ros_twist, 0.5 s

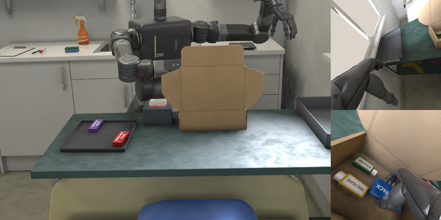R 556 -65 25, 0 0 -100, 87 -49 0, 53, tips 15 8 124, 21 77 125, 4 76 125, -12 77 121, -27 72 109. L 422 433 299, 0 0 -100, -100 0 0, 96, tips 15 12 123, 21 -106 124, 4 -106 125, -13 -107 122, -28 -104 102. Base. Camera 2007 -948 628, -85 41 -32, 45 89 -4

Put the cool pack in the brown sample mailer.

right_twist: {linear: {x: 0.000, y: 0.000, z: -0.001}, angular: {x: 0.00, y: 0.00, z: 0.00}}
right_gripper: {position: 0.060}
right_thumb: {thumb_x: 0.000, thumb_y: -0.040, thumb_z: 0.002}
right_index: {index_x: -0.001, index_y: 0.022, index_z: 0.002}
right_middle: {middle_x: -0.001, middle_y: 0.022, middle_z: 0.004}
right_ring: {ring_x: 0.001, ring_y: 0.010, ring_z: 0.001}
right_little: {little_x: 0.000, little_y: 0.006, little_z: 0.000}
left_twist: {linear: {x: 0.000, y: 0.000, z: 0.000}, angular: {x: 0.00, y: 0.00, z: 0.00}}
left_gripper: {position: 0.096}
left_thumb: {thumb_x: 0.000, thumb_y: 0.000, thumb_z: 0.000}
left_index: {index_x: 0.000, index_y: 0.000, index_z: 0.000}
left_middle: {middle_x: 0.000, middle_y: 0.000, middle_z: 0.000}
left_ring: {ring_x: 0.000, ring_y: 0.000, ring_z: 0.000}
left_little: {little_x: 0.000, little_y: 0.000, little_z: 0.000}
cmd_vel: {linear: {x: 0.000, y: 0.000}, angular: {z: 0.000}}
